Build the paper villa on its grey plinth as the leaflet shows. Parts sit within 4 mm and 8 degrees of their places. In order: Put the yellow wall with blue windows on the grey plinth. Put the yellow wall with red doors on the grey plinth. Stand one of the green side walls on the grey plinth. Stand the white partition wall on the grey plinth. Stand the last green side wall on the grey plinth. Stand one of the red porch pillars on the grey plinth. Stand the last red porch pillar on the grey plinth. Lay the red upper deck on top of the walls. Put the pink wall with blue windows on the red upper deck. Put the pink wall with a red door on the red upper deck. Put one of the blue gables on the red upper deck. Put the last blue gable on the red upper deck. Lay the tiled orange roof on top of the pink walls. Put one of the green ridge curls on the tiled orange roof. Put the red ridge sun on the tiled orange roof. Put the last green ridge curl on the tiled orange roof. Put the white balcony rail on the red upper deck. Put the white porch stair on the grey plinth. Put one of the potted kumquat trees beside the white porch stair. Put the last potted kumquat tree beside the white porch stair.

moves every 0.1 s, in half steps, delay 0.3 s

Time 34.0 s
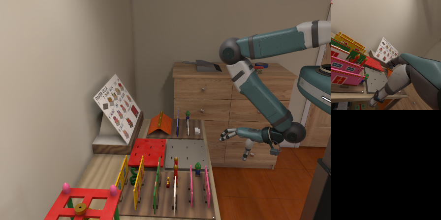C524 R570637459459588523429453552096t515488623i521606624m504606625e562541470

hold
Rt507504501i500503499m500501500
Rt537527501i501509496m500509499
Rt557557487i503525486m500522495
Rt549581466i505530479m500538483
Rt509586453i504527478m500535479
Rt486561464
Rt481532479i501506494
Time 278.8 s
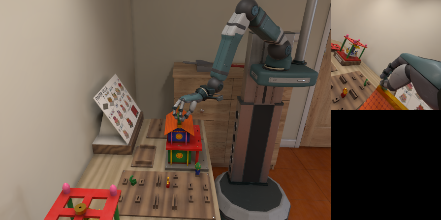C524 R519618492462584460417450475010t511535624i520552624m506568625e593509542

Rt500498500
hold
Rt501498500
Rm499500499
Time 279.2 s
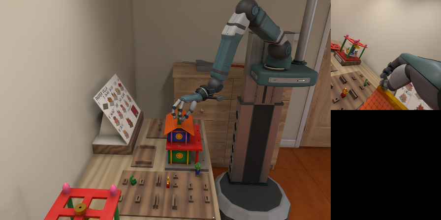C524 R519618492462584460417450475012t511534624i521550623m505571626e593509542

hold
R504500499
R509500498
R509500498
R509500498500500500500
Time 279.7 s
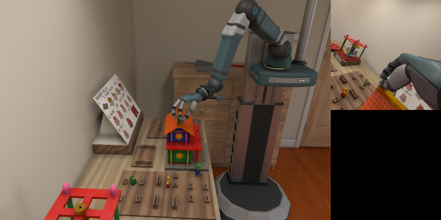C524 R519618492462584460417450475013t512533624i521550623m504571625e593509542

hold
hold
hold
hold
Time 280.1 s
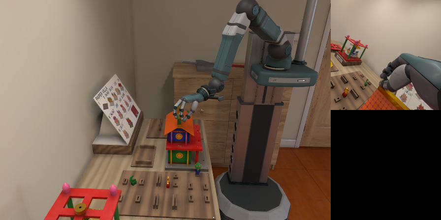C524 R521618492462583460417450475013t512532624i521550623m504571625e593509542

hold
Rm500507500
hold
Rm500508500
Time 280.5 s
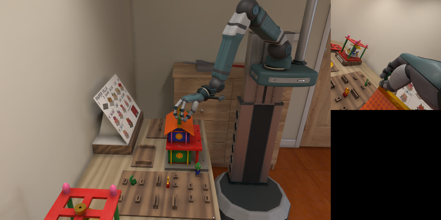C524 R521618492462583460417450475013t512532624i521550623m504571625e593509542

Rm500507500
R500500500500500500500
hold
hold
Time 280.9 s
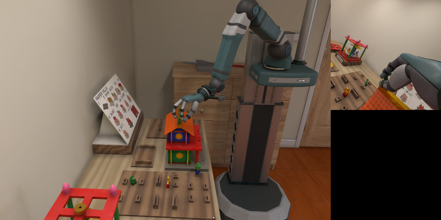C524 R521618492462583460417450475018t512533624i521550623m504580625e593509542

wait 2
R505498497
R508494492500498500500
R506486493
R503478497
R500468498
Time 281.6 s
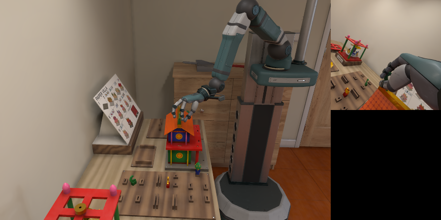C524 R521618491463583459417450474019t512533624i521550623m504583625e594508541

R500464500
R502470500
R500478500
hold
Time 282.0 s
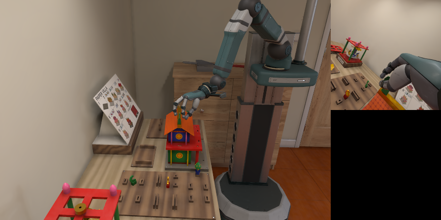C524 R522613491463583459417450474019t512533624i521550623m504583625e597504543

R500498500
hold
hold
R500488500t503494501i500518503m500485500
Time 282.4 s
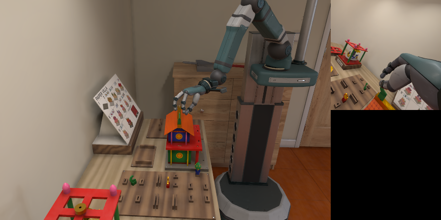C524 R522609491463583459417450474019t512533624i521550623m504583625e599502544

R497476503502500499500
R490476516506502493500
R479484534509506488500i500504500
R466492553513510481500t500499500
R456502569519512474500
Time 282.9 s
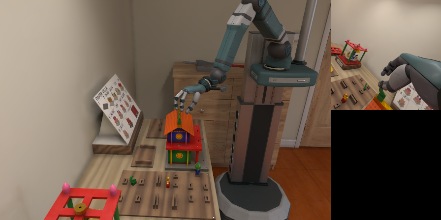C524 R521605492464585461416453474026t515527624i521567626m504569625e601499546

R451512581520514470500
R452522587520514468500
R454534587518514467500
R457542582516512469500
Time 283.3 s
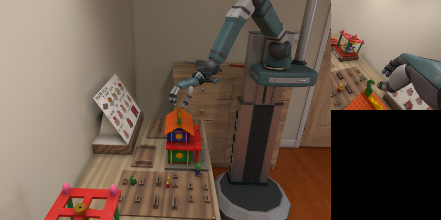C524 R514605504475593473408469476026t515527624i521567625m504568625e600496553

R467550566512510476500
R478550548508506483500
R489542528504504491500
R497530514
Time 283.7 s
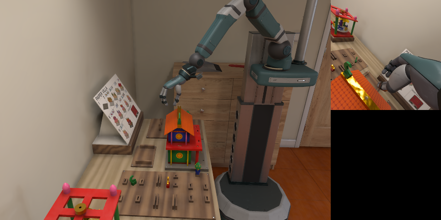C524 R506614522496599487402494483026t515527624i521567625m504568625e593501557

R499516506
R500504502500500500500
hold
hold
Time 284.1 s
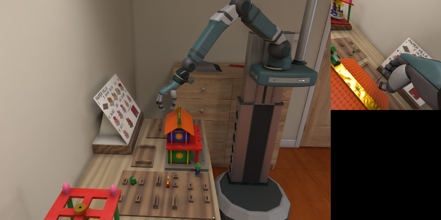C524 R504622527502599489401500485026t515527624i521567625m504568625e589506558

hold
B505500500
B513500500
B523500501
B531500501
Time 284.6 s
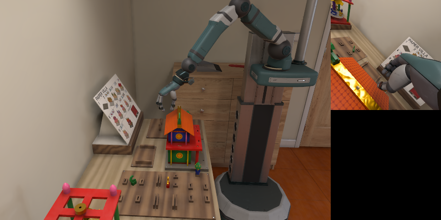C524 R504622527502599489401500485026t515527624i521567625m504568625e589506557

B540500501
B547500501
B554500502
B559500502
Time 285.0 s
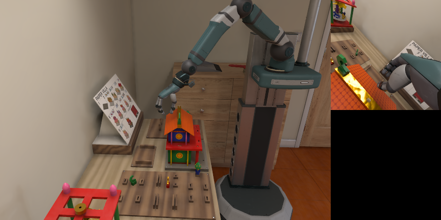C524 R503622513502599489401500485026t515527624i521567625m504568625e588506544

B564500502
B567500502
R500500500 B569500502
B569500502
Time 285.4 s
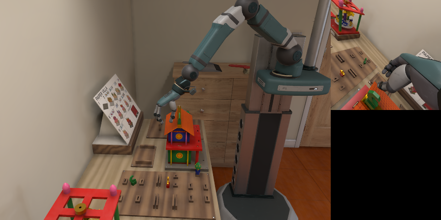C524 R502622487502599489401500485026t515527624i521567625m504568625e587506518

B568500502
B566500502
B564500501
B559500501
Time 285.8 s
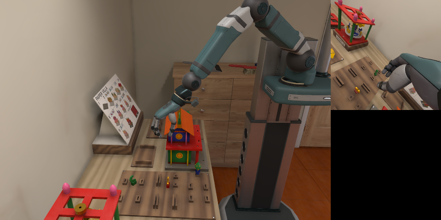C524 R501622453502599489401500484026t515527624i521567625m504568625e585506488

B553500501
B546500502
B539500501
B530500501
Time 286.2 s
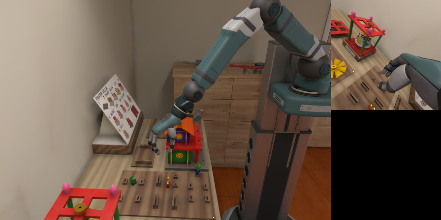C524 R500622430502599490401500484026t515527624i521567625m504568625e584506462

B521500501
B512500500
hold
hold
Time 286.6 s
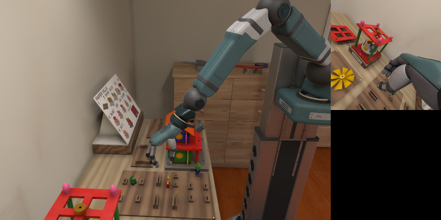C524 R499622415502599490401500483026t515527624i521567625m504568625e584506448

hold
hold
hold
R501502511500502500500
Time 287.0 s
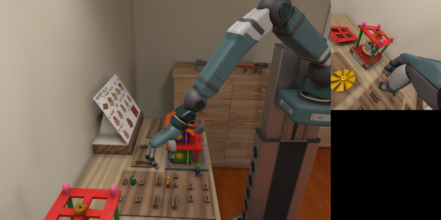C524 R499622415502599489401500484026t515527624i521567625m504568625e583506447

R501504527500504500500
R501510542500508500500
R502520554500510500500
R504532569500512500500
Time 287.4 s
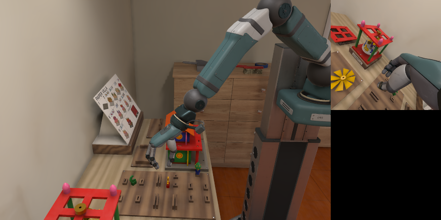C524 R499623417502599489401500485026t515527624i521567625m504568625e583506448

R508540579500514500500
R509546583500514500500
R509552581500514500500
R510558577500514500500
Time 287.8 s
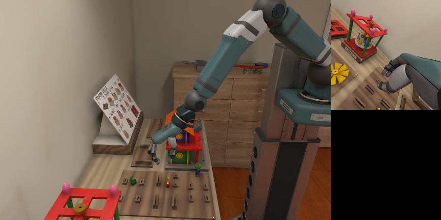C524 R501630433501599489400500495026t515527624i521567625m504568625e581507453

R509564573500514500500
R510570563500512500500
R509572552502508501500
R507566537502506501500
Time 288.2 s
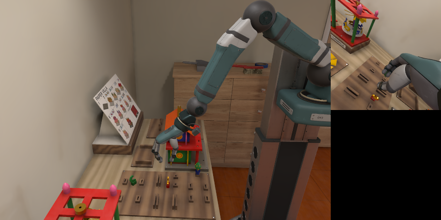C524 R502641447500599489400500505026t515527624i521567625m504568625e575513460

R504556524
R503542513
R501526504
R499512502
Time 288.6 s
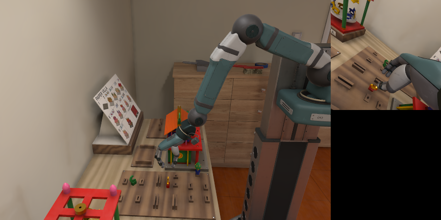C524 R504656456499599489400500510026t515527624i521567625m504568625e570524464

R500504500
hold
hold
R500512500
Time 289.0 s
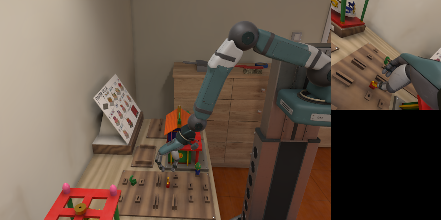C524 R504660456499599490400500510026t515527624i521567625m504568625e568527464

R500528500
R500538500
R500542500
R500544500
R502544499
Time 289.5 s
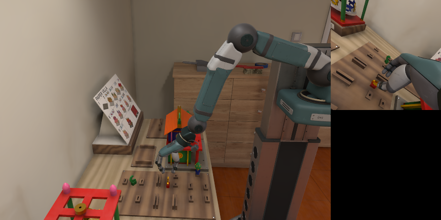C524 R504663456499599490400500510026t515527624i521567625m504568625e567531464

R502538499
R500528500
R500514500
hold
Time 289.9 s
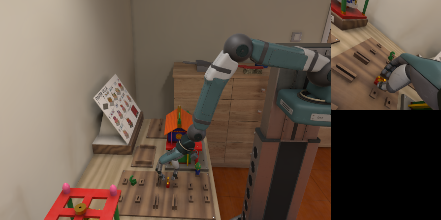C524 R504673456499599490400500510026t515527624i521567625m504568625e564539464

R500500500
hold
Rt500505500i500496500m500495500
hold
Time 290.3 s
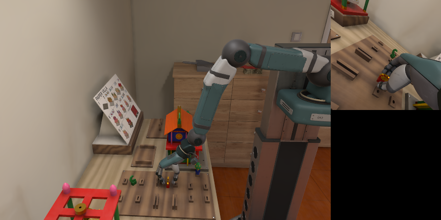C524 R504676456499599490400500510026t515527624i521567625m504568625e564541464

Rt500505500i500495500m500495500
Rt500505500i500495500m500495500
Rt500505500i500495500m500495500
Rt500505500i500495500m500495500
Rt500505500i500495500m500495500
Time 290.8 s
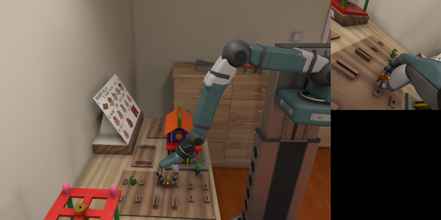C524 R504676456499599490400500510016t515532625i521562625m504563625e564541464

Rt500505500i500495500m500495500
Rt500505500i500495500m500495500
Rt500501500i500499500m500499500
Rt501509496i499495497m501498498
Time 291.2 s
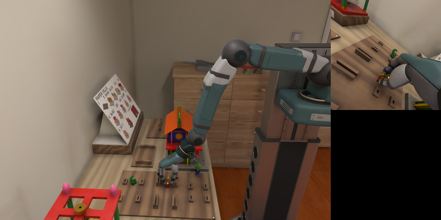C524 R504676456499599490400500510004t515537625i521556626m504556625e564541464

Rt502517493i499490495m501496497
Rt502522490i499487494m501493496
Rt502520492
hold
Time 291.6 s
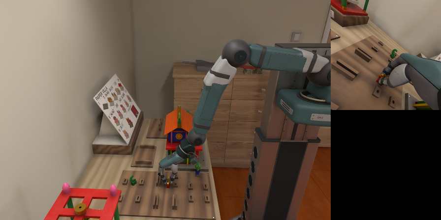C524 R504676456499599490400500510001t515539624i521555625m504555625e564541464

hold
R500492500
R500486500
R500484500
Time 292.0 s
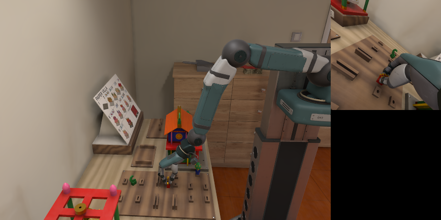C524 R504676456499599490400500510000t515540624i521555625m505555625e564541464

R500488500
R500492500
hold
hold
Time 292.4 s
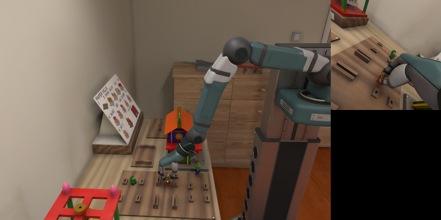C524 R504673456499599490400500510000t515540624i521555625m505555625e565539464

hold
R500486500
R500470500
R502450501
R501432498
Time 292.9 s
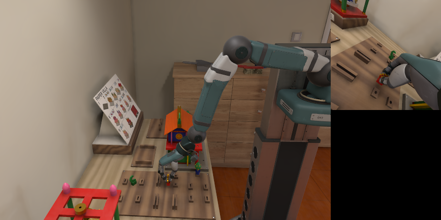C524 R504672456499599490400500510000t515540624i521555625m505555625e565537464

R503414497500498500500
R504402493
R506398491499498502500
R506398491
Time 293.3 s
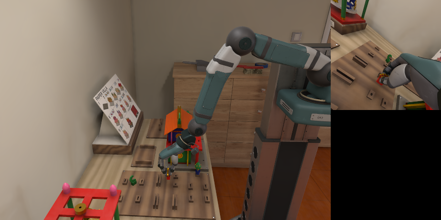C524 R504657456499599490400500509000t515540624i521555625m505555625e569525464

R509398490500498500500
R509398488500496500500
R508400486501496502500
R508404486501496502500
